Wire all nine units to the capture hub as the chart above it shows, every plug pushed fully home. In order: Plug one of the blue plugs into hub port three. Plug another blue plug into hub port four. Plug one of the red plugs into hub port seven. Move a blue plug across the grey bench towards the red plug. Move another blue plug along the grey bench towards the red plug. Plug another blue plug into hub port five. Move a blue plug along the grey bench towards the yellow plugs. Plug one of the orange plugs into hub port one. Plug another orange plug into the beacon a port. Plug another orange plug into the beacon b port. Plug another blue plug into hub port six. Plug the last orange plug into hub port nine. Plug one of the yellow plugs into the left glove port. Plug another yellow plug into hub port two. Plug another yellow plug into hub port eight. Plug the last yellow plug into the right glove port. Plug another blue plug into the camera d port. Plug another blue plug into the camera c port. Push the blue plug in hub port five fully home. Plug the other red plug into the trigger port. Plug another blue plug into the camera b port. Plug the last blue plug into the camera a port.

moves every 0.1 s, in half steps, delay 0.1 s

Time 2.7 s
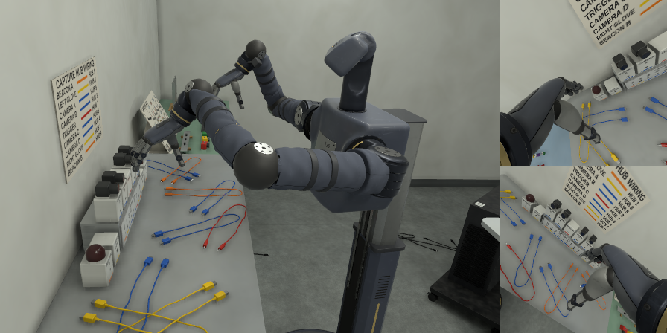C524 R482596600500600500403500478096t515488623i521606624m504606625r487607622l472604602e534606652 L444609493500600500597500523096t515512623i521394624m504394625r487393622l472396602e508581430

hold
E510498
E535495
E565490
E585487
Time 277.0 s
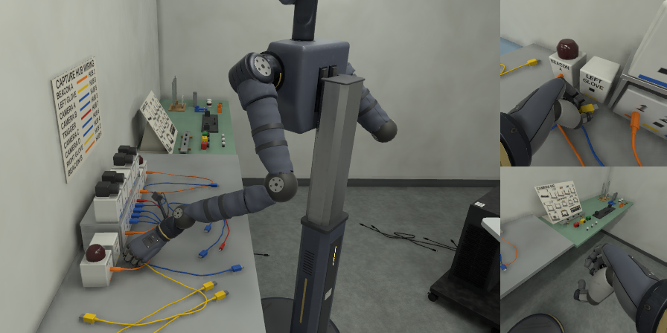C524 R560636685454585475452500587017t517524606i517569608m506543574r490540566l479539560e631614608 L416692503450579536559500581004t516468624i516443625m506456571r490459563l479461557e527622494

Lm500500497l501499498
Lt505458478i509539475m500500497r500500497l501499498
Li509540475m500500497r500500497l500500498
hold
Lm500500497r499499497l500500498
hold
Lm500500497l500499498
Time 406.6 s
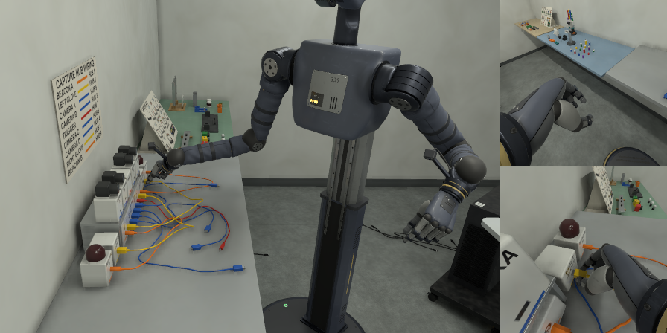C524 R402686623440580496493500600000t515536623i516561625m506541564r491538559l480538554e509634619 L606636462451585518535500594017t515476624i515431626m506457574r491460566l479461560e669609548

R488502493500506500500
R485502494500506500500
R483502493
R482502495499502502500
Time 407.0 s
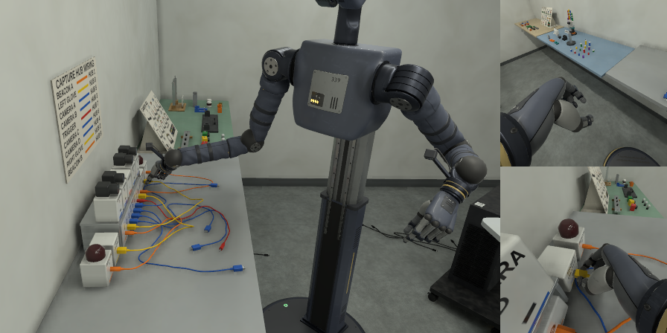C524 R401686623440580499498500600000t513537623i515562625m506541564r491538559l480538554e507634617 L606636462451585518535500594017t515476624i515431626m506457574r491460566l479461560e669609548

R480502495
R479502493
hold
R482502495
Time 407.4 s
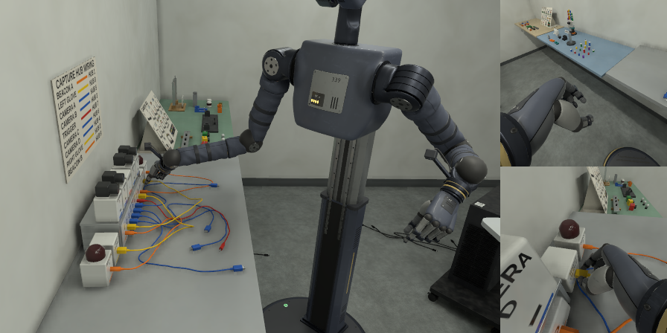C524 R400685623440580500499500600000t512538622i515563625m506541564r491538559l480538554e506634616 L607636462451585518535500594017t515476624i515431626m506457574r491460566l479461560e669609548

hold
hold
hold
R495504497500496500500t504519492i504477491l499500500
R503502499500494500500t501500500i500499500l500500501
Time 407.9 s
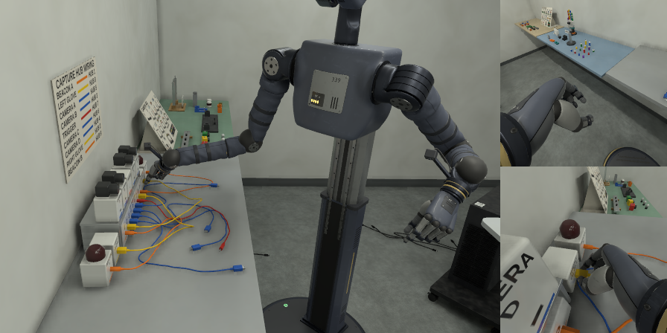C524 R400685623440580500499500600000t512538622i515563625m506541564r491538559l480538554e505634615 L607636462451585518535500594017t515476624i515431626m506457574r491460566l479461560e669609548

Rt499499500i500502500l501500500
R501504498499496502500t499498500i500503500l501500500
R502502501499496502500t499497500i500503500
R501502503500494500500
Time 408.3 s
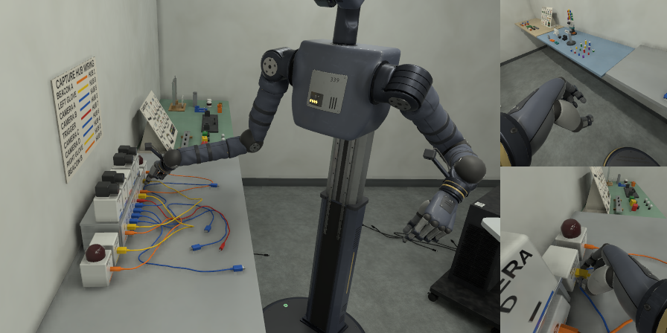C524 R400686623439580498496500600002t513536623i515566626m506541564r490538559l480538554e507634617 L606636462451585518535500594017t515476624i515431626m506457574r491460566l479461560e669609548

R500500504500494500500
R500498504500494500500t501496501i500499500m500501505r500501503l500500501e502496517
R502492504t502495501m501500506l500500502
R505484503m501501505r500500503l500501504
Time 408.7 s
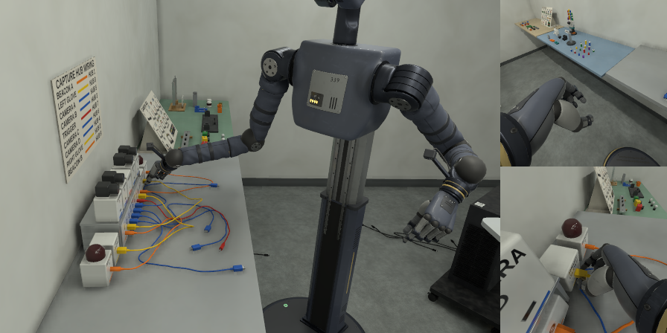C524 R400686623440579495492500600006t512533623i515567626m506541564r490538560l479538554e508634619 L606636462451585518535500594017t515476624i515431626m506457574r491460566l479461560e669609548

R513470501t502497501m500502505r500501504
R524460502m500502504
R539454504l500500501
R546456503l500500501
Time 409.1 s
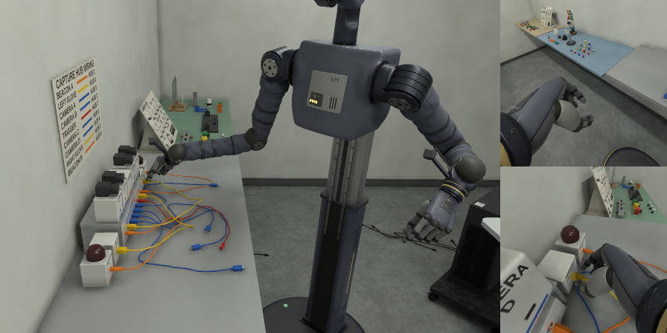C524 R403679624440579495491500600011t515528624i515567626m506542571r491539565l479539558e512634622 L606636462451585518535500594017t515476624i515431626m506457574r491460566l479461560e669609548

R530472503m500501502r499501501
hold
R498500499
hold
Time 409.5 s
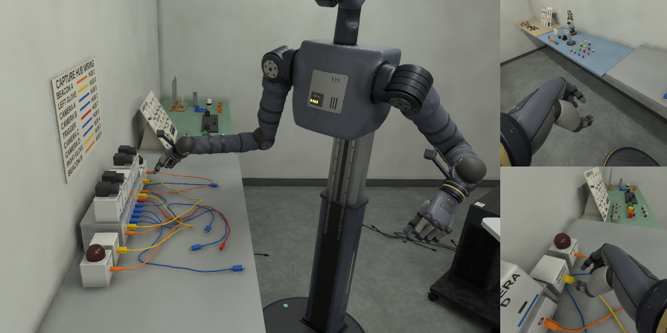C524 R410673625439579495491500600012t515528624i515566626m507543574r490540566l479539559e518634625 L606636462451585518535500594017t515476624i515431626m506457574r491460566l479461560e669609548

hold
hold
R520492489501492498500t500497500i500502500e519498515
R541488473501484498500e539496525
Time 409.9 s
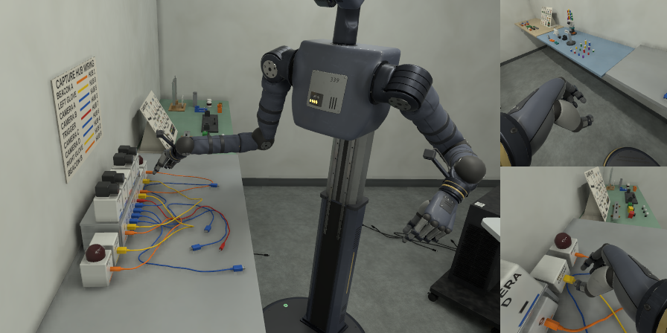C524 R409673624440580495491500600012t515528624i515566626m507543574r490540566l479539559e518634624 L606636462451585518535500594017t515476624i515431626m506457574r491460566l479461560e669609548

R554498455501474498500e554492526
R556508438501464498500e558488528
R561514426498458499500e560484532
R565516422496456500500e551478543
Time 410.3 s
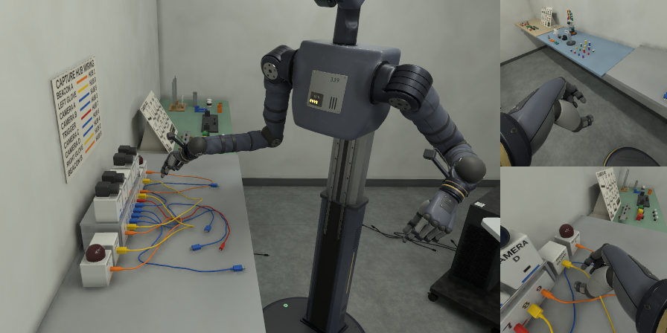C524 R420673614443581484472499596016t515525625i515568626m507543574r490540566l479539559e529632630 L606636462451585518535500594017t515476624i515431626m506457574r491460566l479461560e669609548

R569518420496456500500e535468555
R571516421496456500500e529468551
R573516424497456498500e531472538
R573514424496456500500e528474532
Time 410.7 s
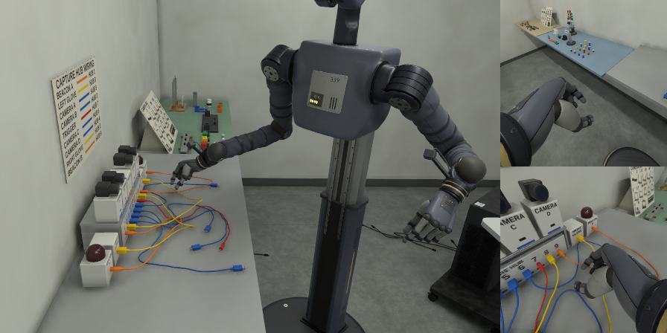C524 R436676596452580464442502582016t515525625i515568626m506543574r490540566l479539559e538626640 L606636462451585518535500594017t515476624i515431626m506457574r491460566l479461560e669609548

R575512425497454501500e531478522
R576512428497454501500
R574508432497454501500
R572506435499454502500
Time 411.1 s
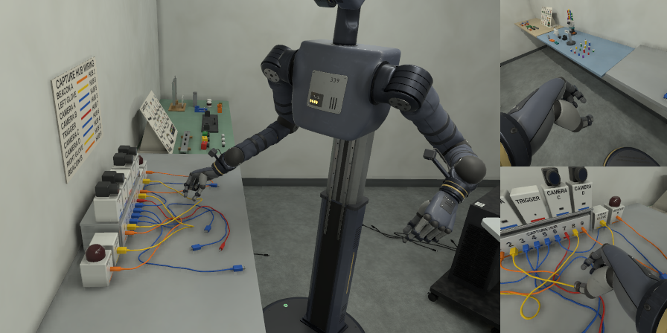C524 R454679579467579449418503557016t515525625i515568626m507543574r490540566l479539559e545622645 L606636462451585518535500594017t515476624i515431626m506457574r491460566l479461560e669610548

R565506443501456503500e491480527
R557506449501462503500e484484523
R542510455499472502500
R530516460499484502500
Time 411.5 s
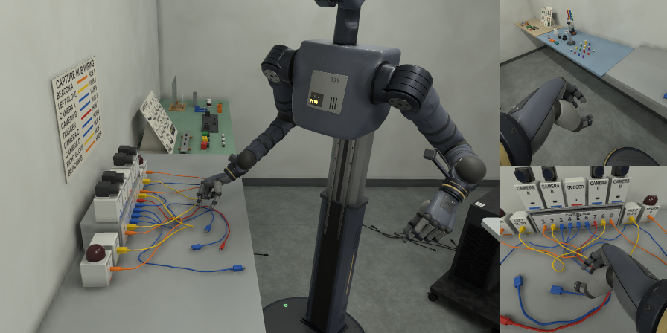C524 R469680565484579441404501528016t515525625i515568626m507543574r490540566l479539559e544618650 L606636462451585518535500594017t515476624i515431626m506457574r491460566l479461560e669609548

R517512475499492502500
hold
R500500500
hold
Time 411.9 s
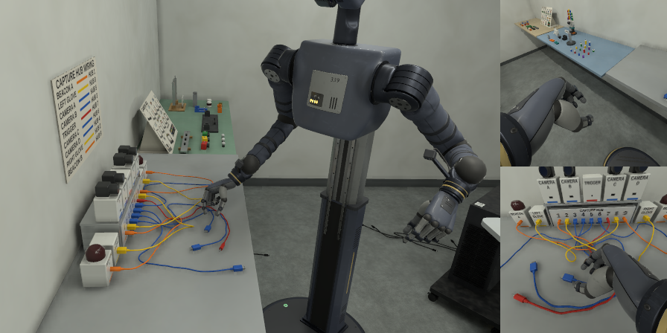C524 R474683560487579440402500520016t515525625i515568626m507543574r490540566l479539559e545619648 L606636462451585518535500594017t515476624i515431626m506457574r491460566l479461560e669609548

hold
hold
R496506484
R492512466
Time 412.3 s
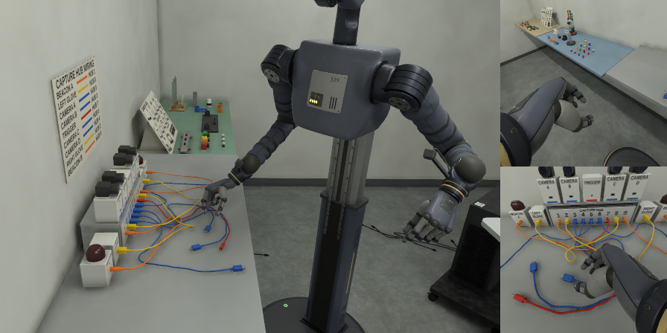C524 R473683560488579440402500520016t515525625i515568626m507543574r490540566l479539559e545619648 L606636462451585518535500594017t515476624i515431626m506457574r491460566l479461560e669609548

R490520462501502498500
R491526467e489526466
R496528479e490518478
R499526490e488510489
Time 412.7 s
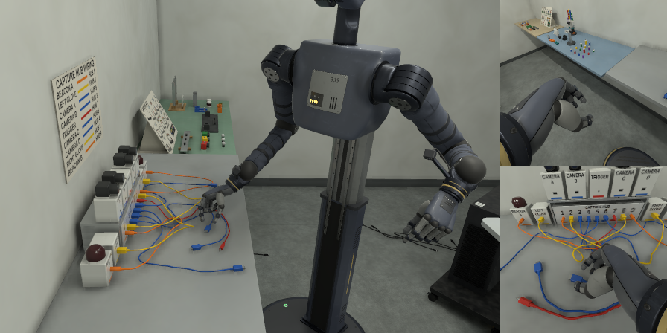C524 R472687552487579440402500521016t515525625i515568626m507543574r490540566l479539559e543625641 L606636462451585518535500594017t515476624i515431626m506457574r491460566l479461560e669609548

R499520497e487504495
R499514502e488502500
R499510502e493502500
R500508500e497502498
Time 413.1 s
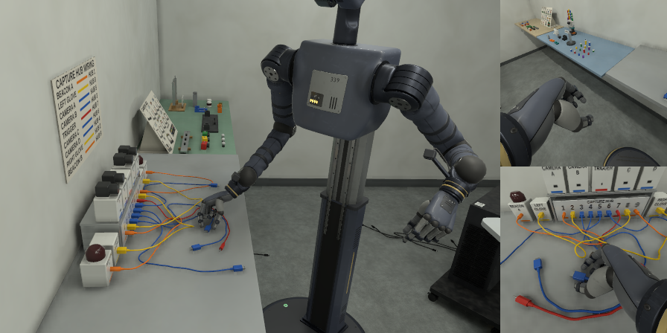C524 R471692551487579440402501521016t515525625i515568626m507543574r490540566l479539559e540626640 L606636462451585518535500594017t515476624i515431626m506457574r491460566l479461560e669609548

Re499502497
hold
hold
hold
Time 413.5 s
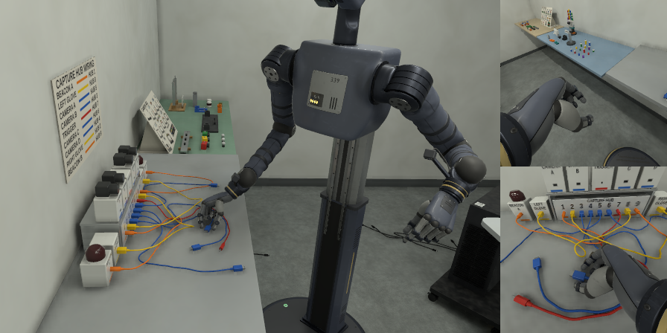C524 R471692551487579440402500521016t515525624i515568626m507543574r490540566l479539559e540626640 L606636462451585518535500594017t515476624i515431626m506457574r491460566l479461560e669610548

Rt500506500i500494500
hold
Ri500494500
Rt499505500i500493500
Rt499504500i500493500
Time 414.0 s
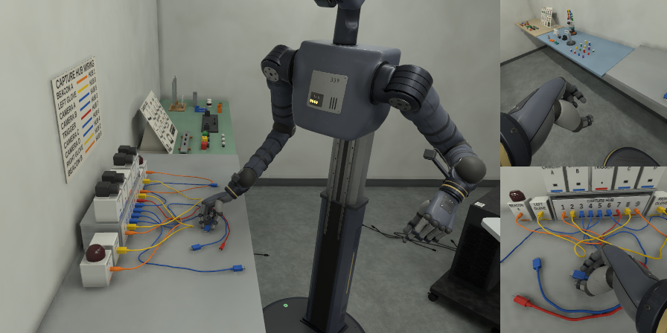C524 R471692551487579440402500521008t516530625i515564626m507543574r490540566l479539559e540626640 L606636462451585518535500594017t515476624i515431626m506457574r491460566l479461560e669610548

Rt500505500i501492499
Rt501508497i502489496
Rt503524491i505474489m500500497r500500498l500501498
Rt504537481i508462479r500500497l501500497
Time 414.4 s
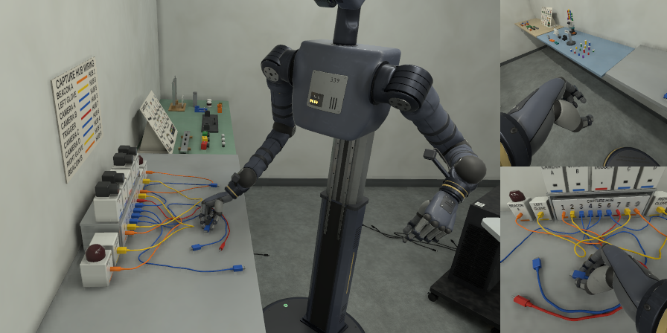C524 R471692551487579440402500521005t516532625i516560626m506543574r490540566l479539559e540626640 L606636462451585518535500594017t515476624i515431626m506457574r491460566l479461560e669610548

R500502500t505541478i509460476m500500497l501501497
Rt505541478m500500497r500500497l501501497
Ri509459475m500500497r500500497
Rm500500497l500500498
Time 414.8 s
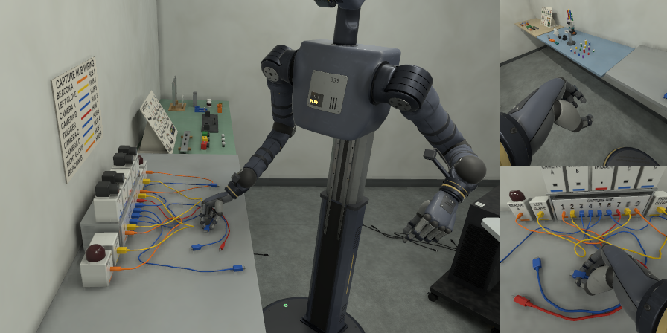C524 R471692551487579440402500521003t516534624i516560626m507544570r490540562l479540555e540627640 L606636462451585518535500594017t515476624i515431626m506457574r491460566l479461560e669610548

Rm500500497r500501497l500500498
hold
Rm500500497r500501497l500501498
hold
Rm500500497r500501498l500501498
hold
Rm499496499r500496501l502497502
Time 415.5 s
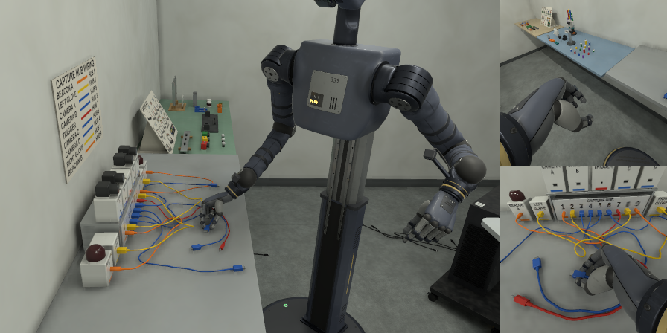C524 R471692551487579440402500521003t516534624i516560626m507544564r490541557l478541552e540626640 L606636462451585518535500594017t515476624i515431626m506457574r491460566l479461560e669610548

Rl502497503
hold
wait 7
R500498500
R500494500
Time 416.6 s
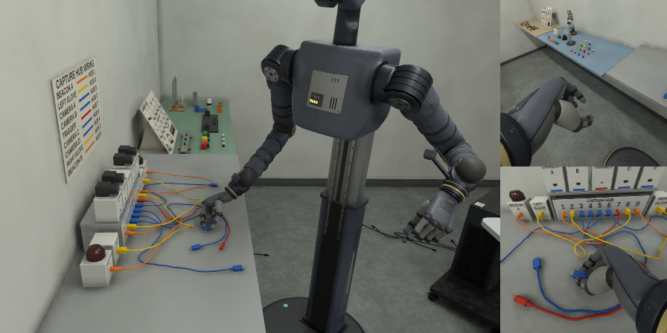C524 R471692551487579440402500521001t516534624i516560626m506540564r490537559l479538554e540626640 L606636462451585518535500594017t515476624i515431626m506457574r491460566l479461560e669610548

R498486499
R497478501
R493466508500502500500e490490517
R487454515500506500500e490486522
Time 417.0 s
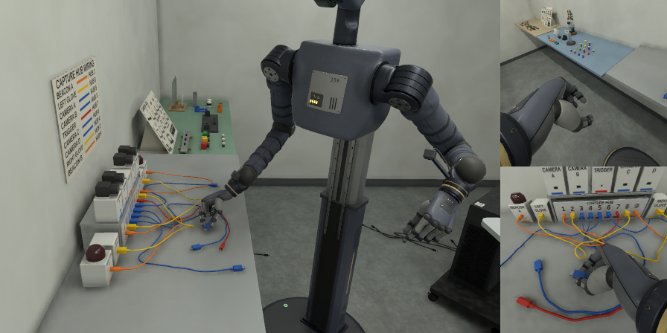C524 R471690551488579440402500521001t516534624i516560626m506540564r490537559l479538554e539626641 L606636462451585518535500594017t515476624i515431626m506457574r491460566l479461560e669610548

R476448526502516501500e498490515
R468448532500526500500
R462450538500532500500
R460454542500534500500
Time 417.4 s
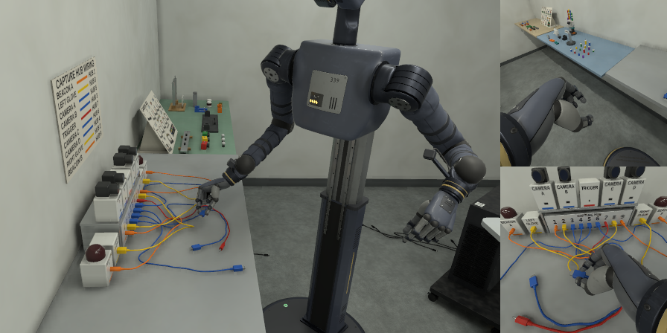C524 R466679556480579442405500533001t516534624i516560626m506540564r490537559l479538554e539624644 L606636462451585518535500594017t515476624i515431626m506457574r491460566l479461560e669610548

R457460542500534500500e511508485
R456464544500534500500e505512480
R456468544500536500500e495512481
R456470544500536500500e475510491
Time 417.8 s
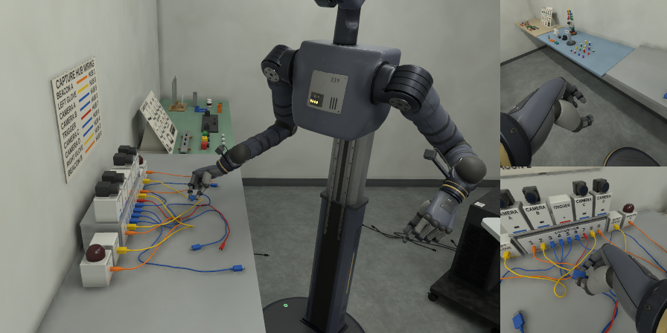C524 R456669566466579449417501556001t516534624i516560626m506540564r490537559l479538554e542625641 L606636462451585518535500594017t515476624i515431626m506457574r491460566l479461560e669610548

R454474545502534501500e472512489
R454476545502534501500e482518476
R454478545500536500500e485520466
R452480544500536500500e480520463
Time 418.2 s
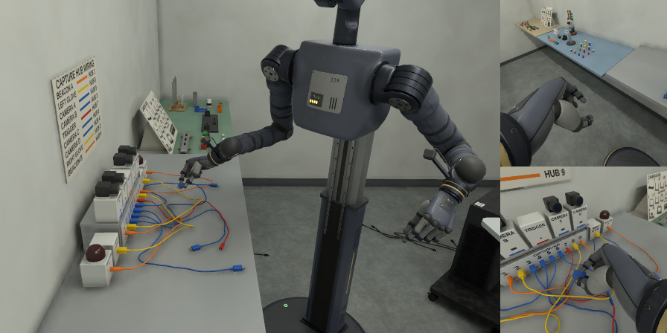C524 R445663577454579460435500576001t516534624i516560626m506540564r490537559l479538554e537628637 L606636462451585518535500594017t515476624i515431626m506457574r491460566l479461560e669610548

R452484544500536500500e473520462
R452488544502534501500e460516473
R449488545502534501500e453514473
R445490544500536500500e453514466
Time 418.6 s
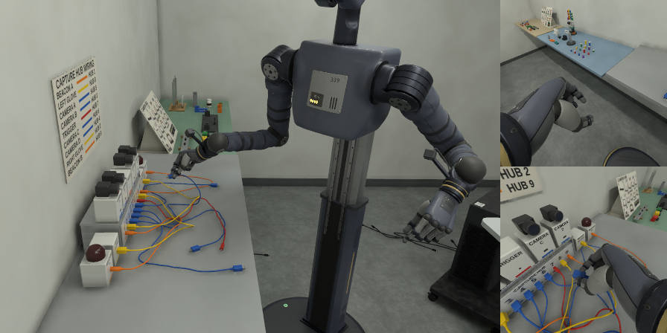C524 R434659587445579474458500591001t516534624i516560626m506540564r490537559l479538554e531632630 L606636462451585518535500594017t515476624i515431626m506457574r491460566l479461560e669609548

R442496545500536500500e449514460
R438500543502532501500e447510460
R436504539502524501500e445504471
R437510533502516501500e447498479
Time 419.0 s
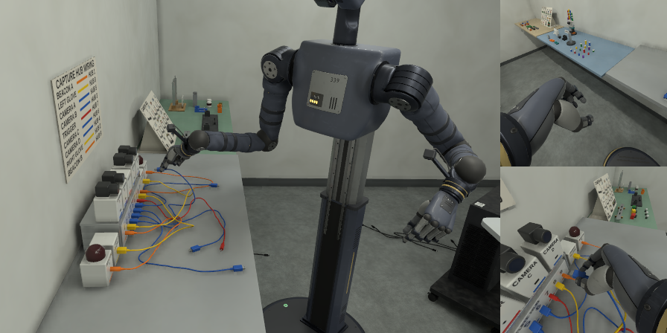C524 R421658598440579489483500599001t516534624i516560626m506540564r490537559l479538554e520635622 L606636462451585518535500594017t515476624i515431626m506457574r491460566l479461560e669609548

R446514522500508500500e457496487
R458514513e467496490
R476510505e481498496
R493502500502500501500
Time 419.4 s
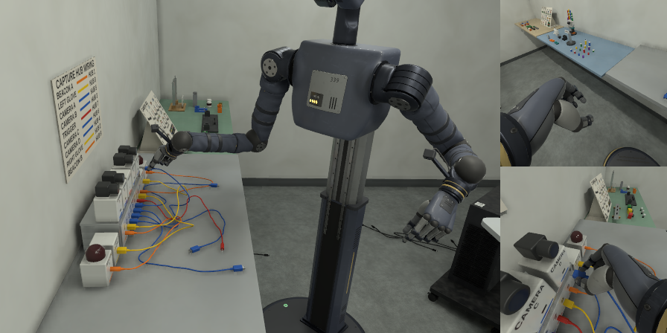C524 R409661603439579494491500600001t516534624i516560626m506540564r490537559l479538554e511634619 L606636462451586518535500594017t515476624i515431626m506457574r491460566l479461560e669609548

hold
hold
hold
hold
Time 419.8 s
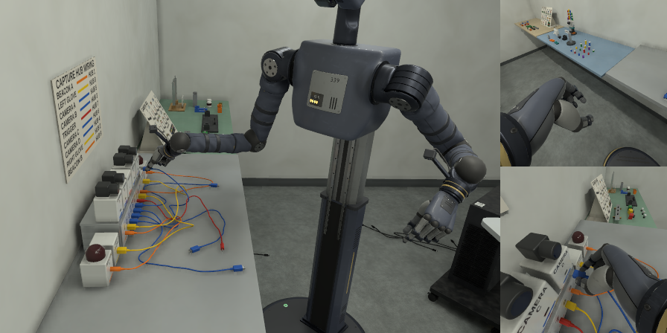C524 R408661603439579495491499600001t516534624i516560626m506540564r490537559l479538554e510634619 L606636462451585518535500594017t515476624i515431626m506457574r491460566l479461560e669609548

R495502497
R490502497
R490500497
R492498498
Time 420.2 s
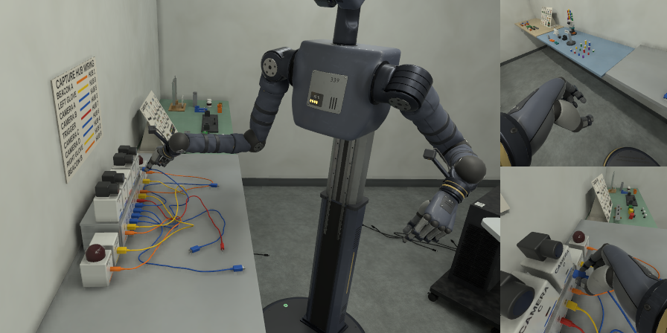C524 R407662603439579495491499600001t516534624i516560626m506540564r490537559l479538554e509634618 L606636462451585518535500594017t515476624i515431626m506457574r491460566l479461560e669609548

R491500500
R491500500
R491498500500502500500
R489498499
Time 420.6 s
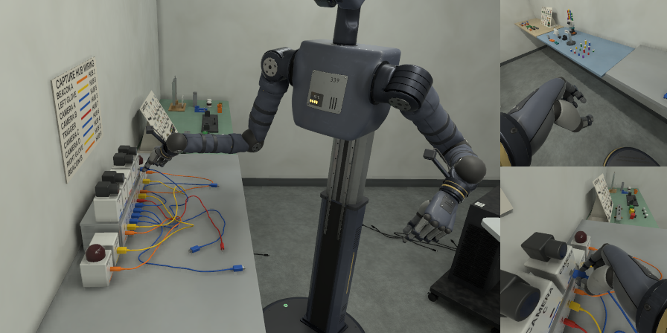C524 R405662603439579495491499600001t516534624i516560626m506540564r490537559l479538554e507634617 L606636462451585518535500594017t515476624i515431626m506457574r491460566l479461560e669609548

R492500498500502500500
hold
hold
R494502499
